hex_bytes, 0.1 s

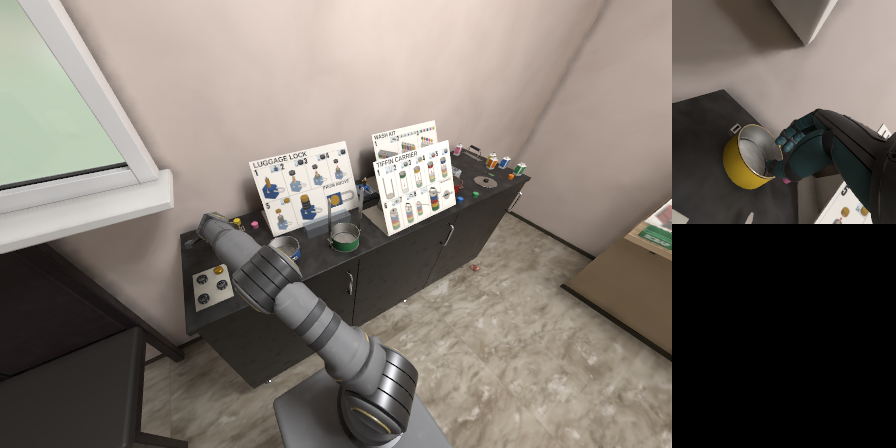R -404 542 565, -15 95 28, -43 -32 84, 23, tips 13 21 104, 18 57 106, 4 57 105. Base. Head -30 42. Camera 654, 0 67 74, 100 0 0

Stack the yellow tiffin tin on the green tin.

80A7DD8677EF7F5802B64800800800800800800800800800800800800800800
